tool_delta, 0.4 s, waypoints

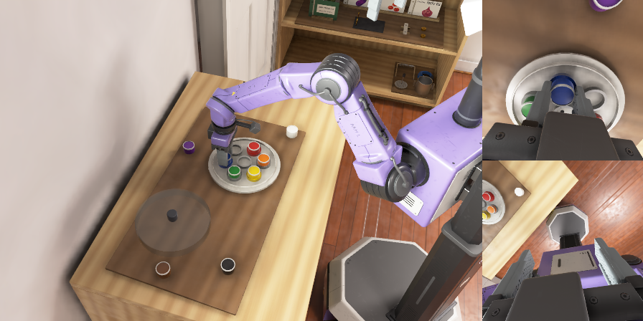R 378 646 1095, 0 100 0, 80 0 60, 94. L -44 1047 936, 0 100 0, 29 0 96, 35. Base. Camera 1096, 0 75 66, 100 0 0

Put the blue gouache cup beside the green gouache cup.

R500501500 L499500504500500500515 B500500500
